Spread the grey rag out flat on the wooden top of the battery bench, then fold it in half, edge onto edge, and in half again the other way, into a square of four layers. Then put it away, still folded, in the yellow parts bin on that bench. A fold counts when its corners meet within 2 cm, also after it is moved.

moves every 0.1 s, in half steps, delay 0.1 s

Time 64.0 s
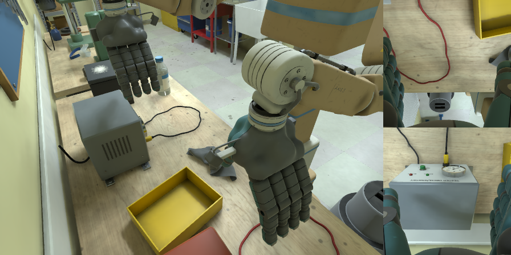C539 R451580412501600501549500413157t500404681i543593684m514593684r486593684l457593684e507538468 L529606323500600500450500587157t500597680i543407683m514407683r486407683l457407683e601567357

R504496506 L502496504
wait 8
R504498506 L502496506t500499500i500501500m500501500r500501500l500501500
R509500507496504498500t500506500i500494500m500494500r500494500l500494500 L503498510500506502500t500494500i500506500m500506500r500506500l500506500
R517504507492508497500t500511500i500489500m500489500r500489500l500489500 L505500518500514504500t500488500i500512500m500512500r500512500l500512500
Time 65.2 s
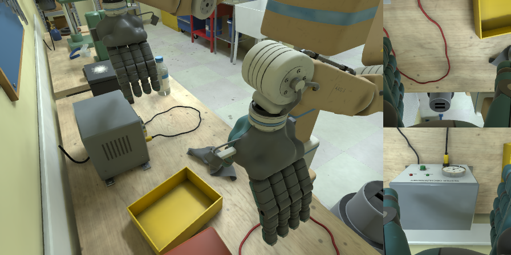C539 R451580412501600501550500413157t500404681i543593684m514593684r486593684l457593684e507538468 L529606323500600500450500587157t500596680i543407683m514407683r486407683l457407683e601567357

R529510510487514493500t500511500i500489500m500489500r500489500l500489500 L508504531498526506500t500488500i500512500m500512500r500512500l500512500
R543516511483520489500t500510499i500489500m500489500r500489500l500489500 L511506543499536510500t500489500i500511500m500511500r500511500l500511500
R551520512479526488500t500509499i500489500m500489500r500489500l500489500 L516512553501544512500t500490499i500511500m500511500r500511500l500511500
R555522512477528486500t500510499i500489499m500489499r500489499l500489499 L516512555501548512500t500490500i500511500m500511500r500511500l500511500
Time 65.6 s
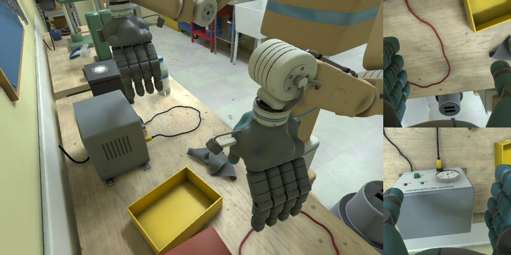C539 R456583412505600492540490409140t500415681i543581684m514581684r486581684l457581684e509547473 L530607328495600500467498594139t500585681i543420684m514420684r486420684l457420684e605572360

R557524512475528486500t500510499i500490499m500490499r500490499l500490499 L516514555501548512500t500490500i500511500m500511500r500511500l500511500
R555524510475528486500t500510500i500489500m500489500r500489500l500489500 L516514555501548512500t500490500i500511500m500511500r500511500l500511500
R553524510477528486500t500511500i500488500m500488500r500488500l500488500 L516514555501548512500t500490500i500511500m500511500r500511500l500511500
R551524508479528486500t500511500i500488500m500488500r500488500l500488500 L514514555501548512500t500490500i500511500m500511500r500511500l500511500
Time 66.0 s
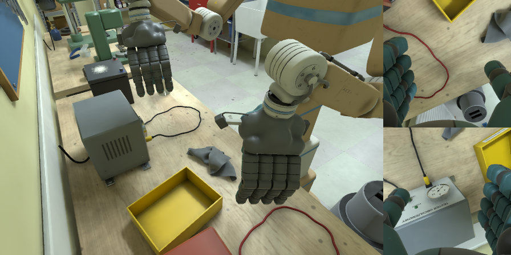C539 R468588414510596472518471406117t500426681i543568683m514568683r486568683l457568683e515563483 L533611340486599504503497600116t500574681i543432684m514432684r486432684l457432684e614579365

R546530504485526485500t500511500i500488500m500488500r500488500l500488500 L514514553501548512500t500490500i500511500m500511500r500511500l500511500
R542534501491526487500t500511500i500488500m500488500r500488500l500488500 L512514553501548512500t500490500i500511500m500511500r500511500l500511500
R533542491501526488500t500511500i500488500m500488500r500488500l500488500 L508516554499548510500t500490500i500511500m500511500r500511500l500511500
R525548486511526487500t500511500i500488500m500488500r500488500l500488500 L506520554497546508500t500490500i500512500m500512500r500512500l500512500
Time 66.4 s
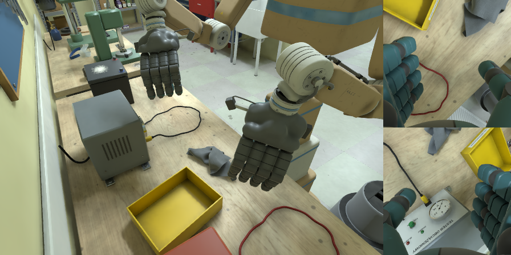C539 R478595414511591459495459409092t500436681i543554684m514554684r486554684l457554684e525575489 L536614351479597510538499592093t500564681i543445684m514445684r486445684l457445684e621585371

R521550484517524487500t500511500i500488500m500488500r500488500l500488500 L500524552496544504500t500490500i500512500m500512500r500512500l500512500
R519548485517524487500t500511500i500488500m500488500r500488500l500488500 L496524550496542502500t500489500i500512500m500512500r500512500l500512500
R519548485517524489500t500512500i500488500m500488500r500488500l500488500 L494524551494540500500t500489500i500513500m500513500r500513500l500513500
R519548485517526489500t500512500i500488500m500488500r500488500l500488500 L496524550492538501500t500489500i500513500m500513500r500513500l500513500
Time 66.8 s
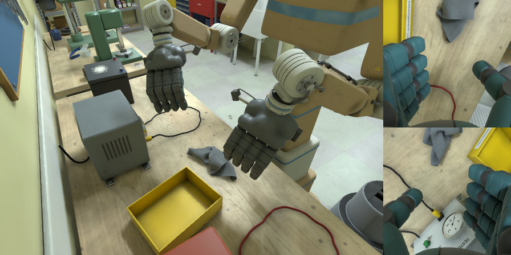C539 R483606410513593466474471408067t500447681i543540684m514540684r486540684l457540684e531577483 L536620362479597514567504574070t500554681i543459684m514459684r486459684l457459684e620590381

R519548485517526489500t500512500i500488500m500488500r500488500l500488500 L496526552492540503500t500488499i500511499m500511499r500511499l500511499
R519548483515524489500t500512500i500495500m500495500r500495500l500495500 L496526552494540502500t500488500i500506500m500506500r500506500l500506500
R519548483515524489500t500513500i500495500m500495500r500495500l500495500 L494526551494540502500t500487500i500504500m500504500r500504500l500504500
R519548483517526489500t500513500i500497500m500497500r500497500l500497500 L494526551492540501500t500487500i500502500m500502500r500502500l500502500
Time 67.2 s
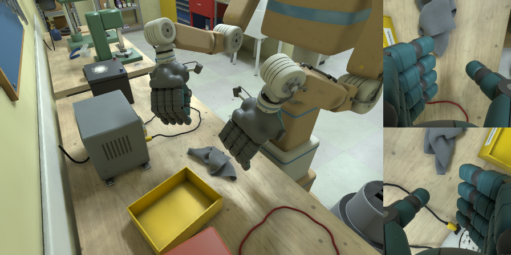C539 R486617406517596476455486412043t500459681i543527684m514527684r486527684l457527684e534575477 L535626372482597515585508551046t500543681i543472684m514472684r486472684l457472684e617593395

R519546485515524491500t500503499 L494524549492538501500t500498499i500502499m500502499r500502499l500502499
R517540487513520491500t500508497i500495499m500495499r500495499l500495499 L493520545494534502500t500493498i500504499m500504499r500504499l500504499
R512528493510516493500t500505500i500499500m500499500r500499500l500499500 L496514532496524502500t500495500i500501500m500501500r500501500l500501500
R508514497506510496500t500506498i500498499m500498499r500498499l500498499 L500508520498514500500t500493499i500501500m500501500r500501500l500501500
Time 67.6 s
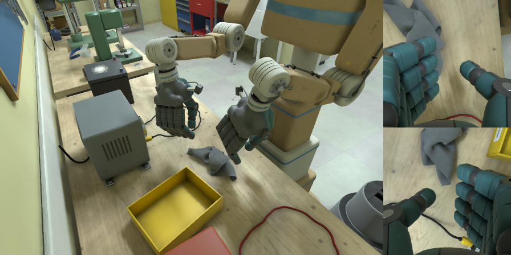C539 R490628402521597485440501420031t500468680i543524684m514524684r486524684l457524684e534572472 L533632382485598514596512525034t500534680i543474683m514474683r486474683l457474683e614595408

R506504500t500500501i500502500m500502500r500502500l500502500 L501500510498508500500t500489497i500503499m500503499r500503499l500503499
Rt500501500 L502498506500502500500t500501500i500499500m500499500r500499500l500499500
R502496502 L502496504t500501501
hold
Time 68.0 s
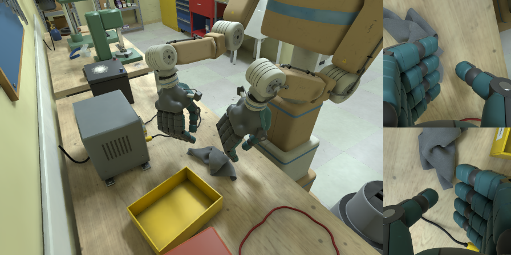C539 R491630401523597487436505423027t500472680i543524683m514524683r486524683l457524683e533570470 L533633384485598514598512518025t500527679i543476683m514476683r486476683l457476683e613595411

L500496502
hold
L500496504
L502494504
L502494504
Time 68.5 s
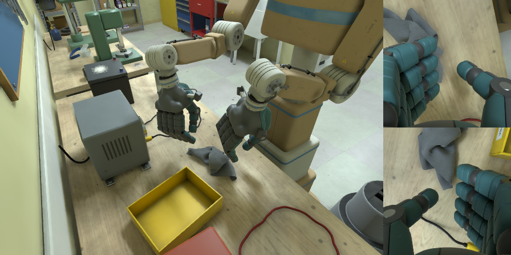C539 R491631401523597487436504423027t500472680i543524683m514524683r486524683l457524683e534570470 L533633384485598515598512518030t500530680i543475683m514475683r486475683l457475683e613595411

hold
hold
L496508506499502508500t500498499
L491520509499502516500t500494498i500501500m500501500r500501500l500501500
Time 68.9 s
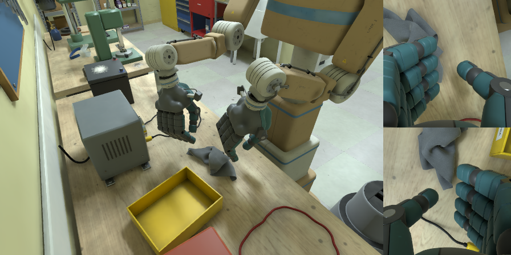C539 R491631401523597487436504423027t500472680i543524683m514524683r486524683l457524683e534570470 L533633384485598515598512518030t500530680i543475683m514475683r486475683l457475683e613595411

L487534511498502526500t500498499i500499500m500499500r500499500l500499500
L483544511497502534500t500494499i500502500m500502500r500502500l500502500
L487542509496502530500t500491497i500504499m500504499r500504499l500504499
L490532507498500520500t500490497
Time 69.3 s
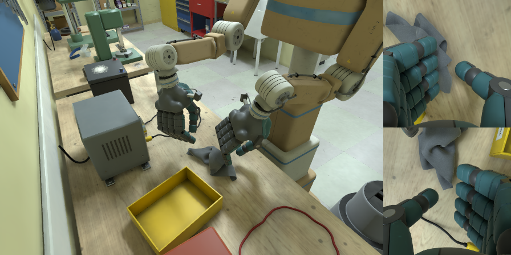C539 R491631401523597487436504423027t500472680i543524683m514524683r486524683l457524683e534570470 L529641386466593514594531516026t500526679i543475683m514475683r486475683l457475683e621596417

L492524503t500502502i500500501m500500501r500500501l500500501
L494520502500500504500t500506502
L498512502i500498501m500498501r500498501l500498501
L502506502t500504501
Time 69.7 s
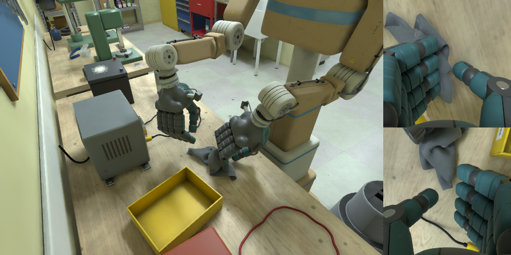C539 R491631401523597487436504423027t500472680i543524683m514524683r486524683l457524683e533570470 L527646386461591513591537516021t500523679i543476683m514476683r486476683l457476683e625597419

L502502502
hold
hold
Lt500501501
Lt500499501i500503500m500503500r500503500l500503500
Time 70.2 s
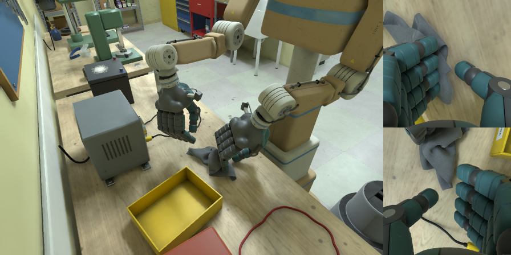C539 R491631401523597487436504423027t500472680i543524683m514524683r486524683l457524683e533570470 L527647386460591513591538516025t500526680i543476684m514476684r486476684l457476684e626597419

L498498502t500496501i500505500m500505500r500505500l500505500
Li500505500m500505500r500505500l500505500
L496500502t500495500i500505500m500505500r500505500l500505500
Lt500495500i500505500m500505500r500505500l500505500
Lt500495500i500505500m500505500r500505500l500505500
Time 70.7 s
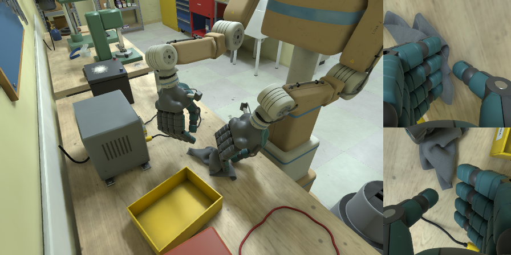C539 R491631401523597487436504423027t500472680i543524683m514524683r486524683l457524683e533570470 L527648386461591513591537516015t500522680i543481684m514481684r486481684l457481684e625597419

L500498502t500495500i500505500m500505500r500505500l500505500
Lt500495500i500505500m500505500r500505500l500505500
Lt500495500i500505500m500505500r500505500l500505500
Lt500495500i500505500m500505500r500505500l500505500
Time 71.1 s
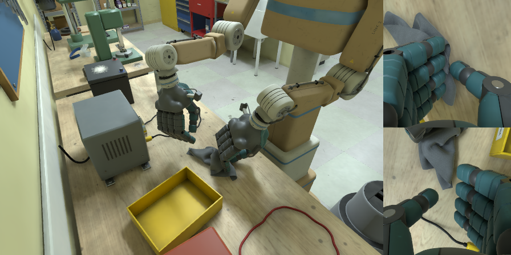C539 R491631401523597487436504423027t500472680i543524683m514524683r486524683l457524683e533570470 L527648386460591513591537516005t500517680i543487684m514487684r486487684l457487684e625597419

Lt500495500i500505500m500505500r500505500l500505500
Lt500495500i500505500m500505500r500505500l500505500
Lt500495500i500505500m500505500r500505500l500505500
Lt500494500i500505500m500505500r500505500l500505500
Lt500496498i500502499m500502499r500502499l500502499
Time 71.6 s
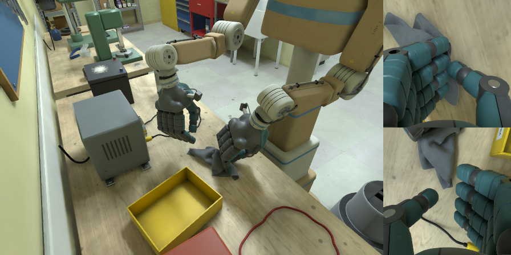C539 R491631401523597487436504423027t500472680i543524683m514524683r486524683l457524683e533570470 L527648386460591513591538516000t500514681i543492684m514492684r486492684l457492684e625597419

Lt500492497i500504498m500504498r500504498l500504498
Lt500489495i500506497m500506497r500506497l500506497
Li500506498m500506498r500506498l500506498
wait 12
L502488504
L504476504
L504458502500500496500
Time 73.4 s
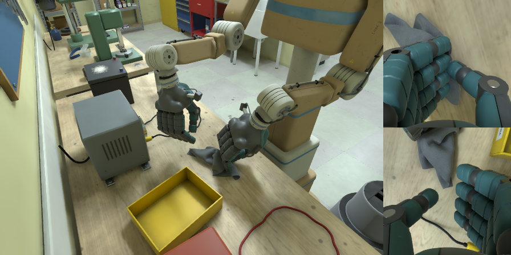C539 R491631401523597487436504423027t500472680i543524683m514524683r486524683l457524683e533570470 L527648386460591513591537516000t500513681i543494684m514494684r486494684l457494684e625597419

L504440502499500492500
L500424500499500484500
L498420498500500476500
L496432498500502478500
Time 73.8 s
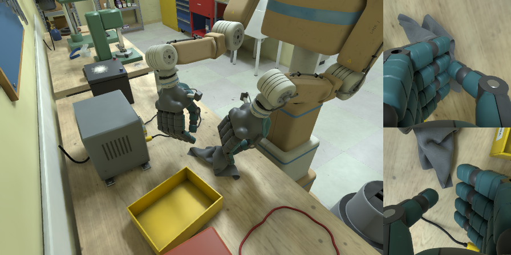C539 R491631401523597487436504423027t500472680i543524683m514524683r486524683l457524683e533570470 L528636386466593513593532516000t500513681i543494684m514494684r486494684l457494684e620596418

L496452498499502482500
L500474500
hold
hold
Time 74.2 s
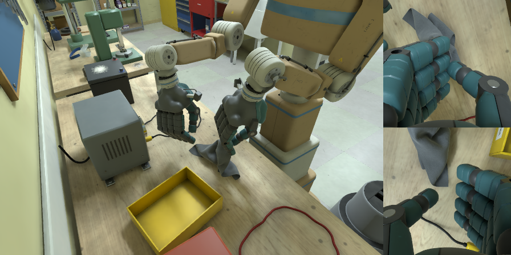C539 R491631401523597487436504423027t500472680i543524683m514524683r486524683l457524683e534570470 L527626385478597513597520515000t500513681i543494684m514494684r486494684l457494684e610594413

hold
hold
hold
hold
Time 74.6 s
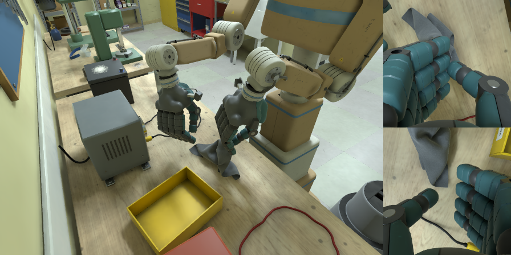C539 R491631401523597487436504423027t500472680i543524683m514524683r486524683l457524683e534570470 L527626385478597513597520515000t500513681i543494684m514494684r486494684l457494684e610594412

hold
hold
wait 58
R502502504504514500500
R500508502508528497500t500499500
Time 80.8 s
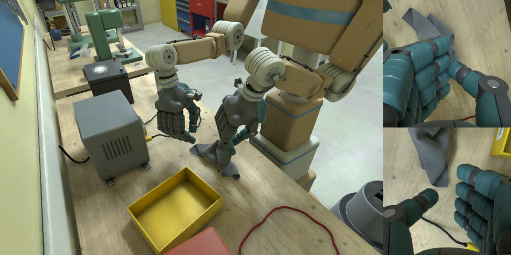C539 R491631401523597487436504423027t500472680i543524683m514524683r486524683l457524683e534570470 L527626385478597513597520515000t500513681i543494684m514494684r486494684l457494684e610594412

R498514502514542495500t500504499i500498500m500498500r500498500l500498500
R496518502516552495500t500501500
R496522502518556495500t500502500i500499500m500499500r500499500l500499500
R496522504518558495500t500509498i500496499m500496499r500496499l500496499
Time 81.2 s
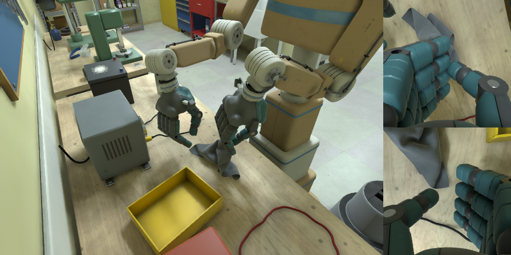C539 R490634401522597489417513445025t500473679i543523683m514523683r486523683l457523683e533569469 L527626385478597513597520515000t500513681i543494684m514494684r486494684l457494684e610594412

R496520502518558495500t500499500i500501500m500501500r500501500l500501500
R498520504518556495500t500505499i500497500m500497500r500497500l500497500
R502518504514542495500t500498502i500500501m500500501r500500501l500500501
R504518504508528497500t500503500i500499500m500499500r500499500l500499500
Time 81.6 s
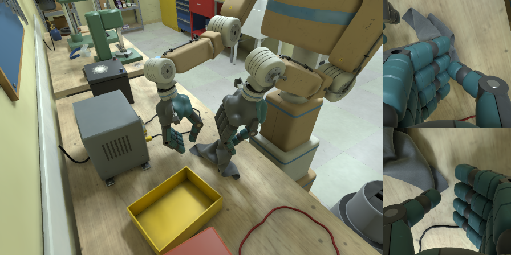C539 R489640401523597494403522487021t500476679i543522683m514522683r486522683l457522683e530565467 L527626385478597513597520515000t500513681i543494684m514494684r486494684l457494684e610594412

R508518503t500508498i500497499m500497499r500497499l500497499
R512516505500504500500t500499501i500501500m500501500r500501500l500501500
R512516505i500501500m500501500r500501500l500501500
R512516505
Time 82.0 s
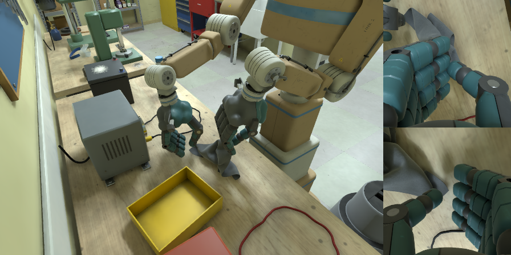C539 R490644401524597495403524500016t500479679i543520683m514520683r486520683l457520683e529563466 L527626385478597513597520515000t500513681i543494684m514494684r486494684l457494684e610594412

R510512503t500497501
R508506503
hold
hold
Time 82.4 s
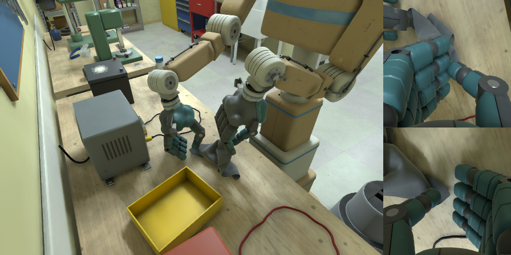C539 R491648401524597495403524500020t500476680i543522683m514522683r486522683l457522683e529563466 L527626385478597513597520515000t500513681i543494684m514494684r486494684l457494684e610594412

hold
hold
R506496506t500503500i500498500m500498500r500498500l500498500
R508496505t500505500i500496500m500496500r500496500l500496500
R508496505
